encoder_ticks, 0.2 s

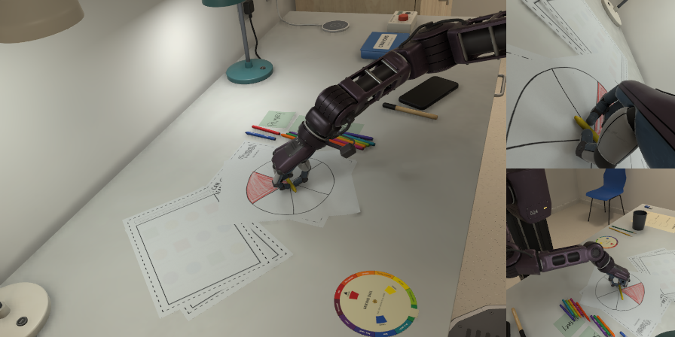R joints 66 24 -83 87 -136 53 -155, 569 18 741, 14 -10 -99, 72 69 3, 2, tips 15 27 91, 16 46 92, 5 37 54, -8 35 48, -18 34 44. Torso joints 552. Camera 219 715 1382, 42 -68 -60, -89 -44 -13
2798,2316,1101,3037,497,2650,285,2,15,27,91,16,46,92,5,37,54,-8,35,48,-18,34,44,552

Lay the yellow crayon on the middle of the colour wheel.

2799,2320,1102,3044,498,2652,286,15,15,20,92,15,57,91,5,37,59,-8,35,51,-18,34,45,552
